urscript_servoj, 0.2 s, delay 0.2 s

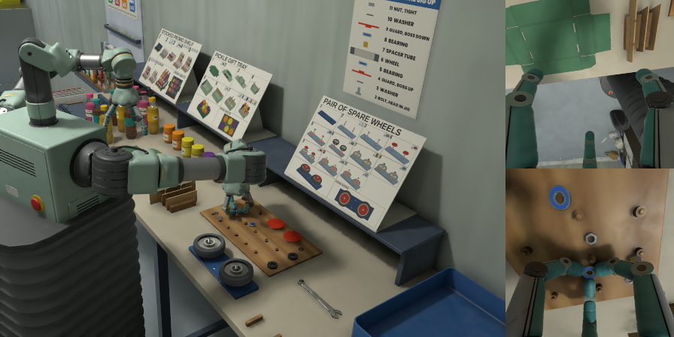R joints 82 36 -101 82 -120 87 88, 556 -230 3, 0 0 -100, -41 91 0, 16, tips 0 -16 132, 14 8 132, -14 8 132. L joints 108 40 -94 104 -113 114 -64, 478 193 250, 0 0 -100, 0 -100 0, 142, tips 0 82 147, 71 -41 147, -71 -41 147. Torso joints 410. Base. Camera -640 -1026 923, 76 46 -46, 54 -84 4
servoj([1.4233, 0.6231, -1.7637, 1.4284, -2.0997, 1.5166, 1.5408]) # right
rq_move(226) # right
set_thumb([0.000, -0.016, 0.132]) # right
set_index([0.014, 0.008, 0.132]) # right
set_middle([-0.014, 0.008, 0.132]) # right
servoj([1.8776, 0.6998, -1.6492, 1.8202, -1.9761, 1.9943, -1.1106]) # left
rq_move(0) # left
set_thumb([0.000, 0.082, 0.147]) # left
set_index([0.071, -0.041, 0.147]) # left
set_middle([-0.071, -0.041, 0.147]) # left
set_torso([0.410])
set_base([0.000, 0.000, 0.0000])

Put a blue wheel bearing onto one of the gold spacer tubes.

servoj([1.4509, 0.6320, -1.7638, 1.4486, -2.0936, 1.5412, 1.5373]) # right
rq_move(253) # right
set_thumb([0.000, -0.012, 0.130]) # right
set_index([0.007, 0.005, 0.128]) # right
set_middle([-0.007, 0.005, 0.128]) # right
servoj([1.8779, 0.7001, -1.6488, 1.8215, -1.9760, 1.9946, -1.1099]) # left
set_base([0.000, 0.000, -0.0001])
